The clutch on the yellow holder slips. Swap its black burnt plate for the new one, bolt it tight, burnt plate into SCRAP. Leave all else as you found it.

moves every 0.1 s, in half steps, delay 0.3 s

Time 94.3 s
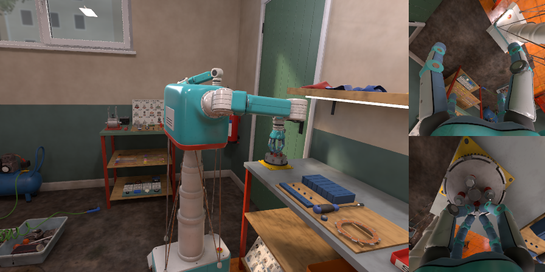C514 R611596550500600500484500401016t500486623i515500623m500515623r485500623e602527480 L526538646501600500537499407126t500573623i573500623m500427623r427500623e465508679

R498498499500608500500
R498498499500610500500
R500496500500610500500
R498496501500608500500
R498498499500608500500
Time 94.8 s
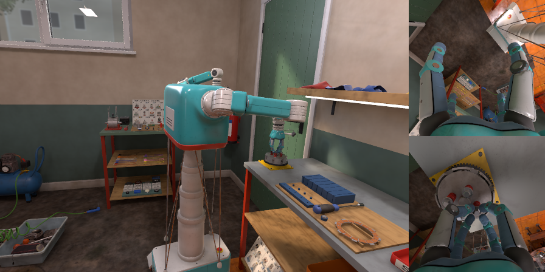C514 R611596550500600500407500464016t500486623i515500623m500515623r485500623e602529480 L526538645501600500537499407126t500573623i573500623m500427623r427500623e465508679

R498498499500608500500
R500498500500608500500
R498498501500608500500e500498500
R498498501500608500500
R499496498500602500500
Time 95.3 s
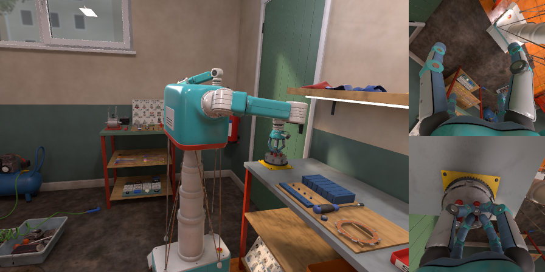C514 R611596550500600500421500561016t500486623i515500623m500515623r485500623e601530480 L526538645501600500537499407126t500573623i573500623m500427623r427500623e465508679

R499496498500564500500
hold
hold
R498498501500500500500
hold
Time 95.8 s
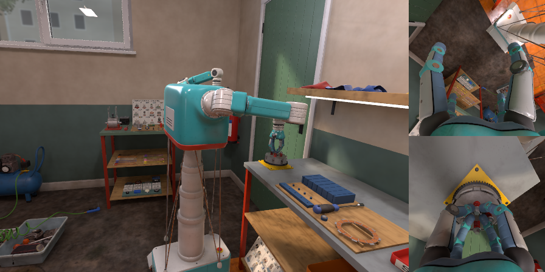C514 R611596550500600500479500598016t500486623i515500623m500515623r485500623e601530480 L526538645501600500537499407126t500573623i573500623m500427623r427500623e465508679

Rt500504500i496500500m500496500r504500500
R498502499t500504498i494500497m500493497r506500497
R498504499500492500500t500515492i479500488m500478487r521500488
R500502500500454500500t500503499i496500498m500495498r504500498
R500502500500414500500t500512494i483500490m500483490r517500490
R498502499499396498500t500520486i471500478m500471477r529500478
R499502498500390500500t500525481i466500470m500466469r534500470
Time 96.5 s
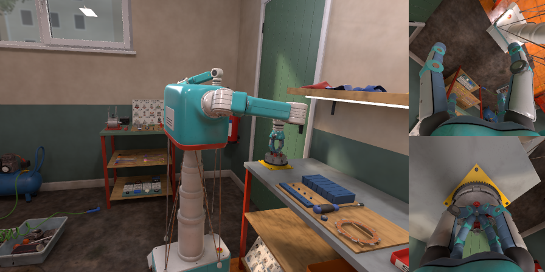C514 R611596550500600500472500596007t500490622i511500622m500511622r489500622e601531480 L526538645501600500537499407126t500573623i573500623m500427623r427500623e465508679

R500502500500390500500t500523482i467500472m500467471r533500472
R500502500500390500500t500522483i468500473m500468472r532500473
R500502500500390500500t500522484i468500474m500468473r532500474
R500502500500390500500
R500502500501390498500
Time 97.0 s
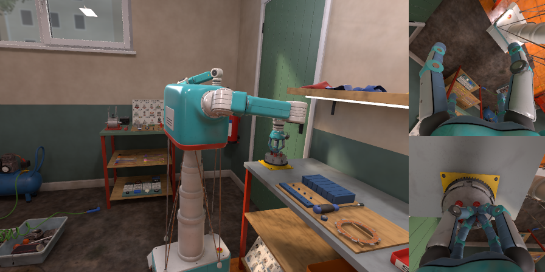C514 R611596550500600500404500529006t500491621i511500622m500510622r489500622e602529480 L525538645501600500537499407126t500573623i573500623m500427623r427500623e465508679

R500502500501390498500t500521484i469500474r531500474
R500502500500390500500m500469474
R500502500500390500500
R498502501500390500500
R498502501500390500500
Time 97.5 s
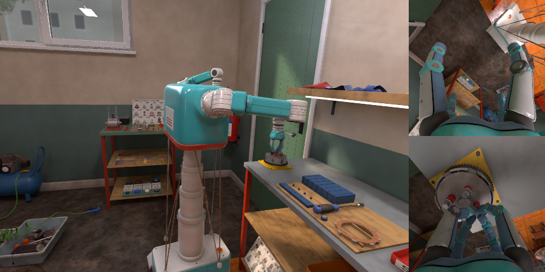C514 R611596550500600500426500432006t500491621i511500622m500510622r489500622e602528480 L525538645501600500537499407126t500573623i573500623m500427623r427500623e465508679

R498502501502390499500
R498502501502390499500
R498502501501390502500
R498502501501390502500
R498502501500390500500
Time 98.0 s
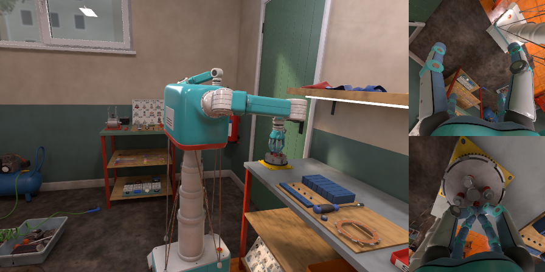C514 R611596550501600500531500405006t500491621i511500622m500510622r489500622e602527480 L525538645501600500537499407126t500573623i573500623m500427623r427500623e465508679

R498502501500390500500
R498502501501390502500
R498502501501390502500
R498502499501390502500
R498504499500390500500
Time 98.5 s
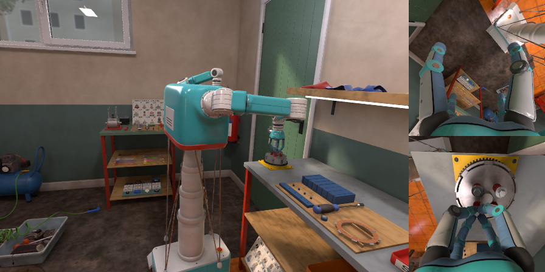C514 R611596550501600500595499468006t500491621i511500622m500511622r489500622e602526481 L525538645501600500537499407126t500573623i573500623m500427623r427500623e465508679

R498504499498390501500
R498504499498390501500
R498504499499390502500
R499504498499396502500
R499504498500436500500
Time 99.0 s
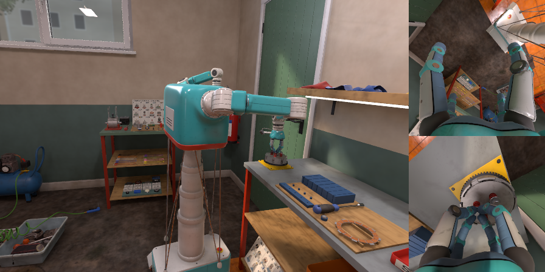C514 R611596550501600500569499572006t500491621i511500622m500510622r489500622e602526481 L525538645501600500537499407126t500573623i573500623m500427623r427500623e465508679

R498504499500478500500
R499504498498496501500
hold
Rt500521485i469500475m500469475r531500475
R499500498t500515490i476500483m500476483r524500483
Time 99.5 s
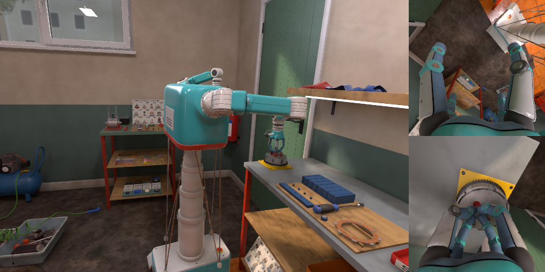C514 R611596550500600500527499596006t500491621i511500622m500510622r489500622e602525481 L525538645501600500537499407126t500573623i573500623m500427623r427500623e465508679

R499498498t500504498i491500495m500491495r510500495
R498496499t500495502i502500501m500503501r498500501
R498494499500506500500t500494501i504500501m500505501r496500501
R499494498500542500500t500494501i505500501r495500501
R500496500500580500500t500497501i504500501
R498498501500596500500i501500500m500501500r499500500
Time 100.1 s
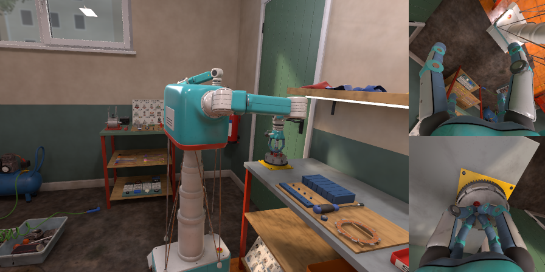C514 R611596550500600500529500596011t500487623i512500622m500512622r488500622e602525481 L526538646501600500537499407126t500573623i573500623m500427623r427500623e465508679

R498498501500600500500t500501500
R499496498500600500500r501500500e500498500
R499496498500600500500
R500498500500600500500
R498498501500600500500
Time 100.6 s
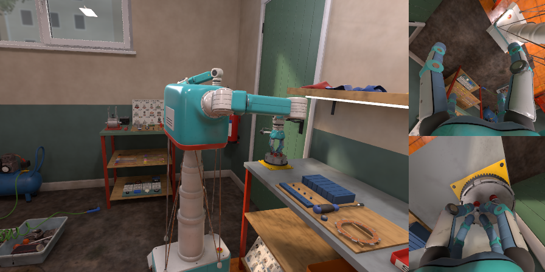C514 R611596550500600500592500540016t500485623i515500623m500515623r485500623e602526481 L526538646501600500537499407126t500573623i573500623m500427623r427500623e465507679

R498498499500600500500
R498498499500602500500
R499498498500600500500
R500496500500600500500
R498496501500600500500
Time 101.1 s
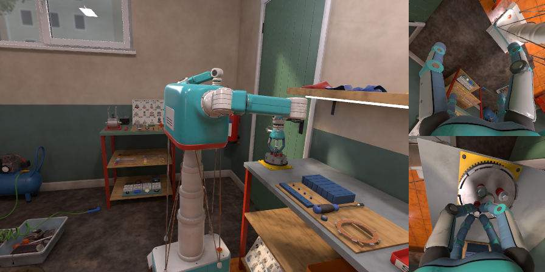C514 R611596550500600500580500440016t500485623i515500623m500515623r485500623e602526481 L526538645501600500537499407126t500573623i573500623m500427623r427500623e465507679

R498496501500600500500e501496502
R498498501499602498500
R500498500499600498500
R498498499500600500500
R498496499500602500500
